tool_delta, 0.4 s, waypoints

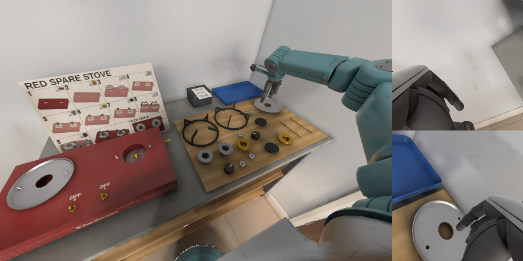R 362 365 588, -5 100 -4, 78 6 62, 44, tips 15 6 124, 15 87 125, 7 43 74. L -643 265 123, 0 100 0, 65 0 -76, 10, tips 15 -29 124, 16 -65 125, 6 -43 74. Base. Head -23 46. Camera 1274, 0 72 70, 100 0 0

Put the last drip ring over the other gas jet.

R501498499500500500501t500500500i500499500m500500500 L498499501500500500501t500500500i500500500m500500500 B500489500 E501500
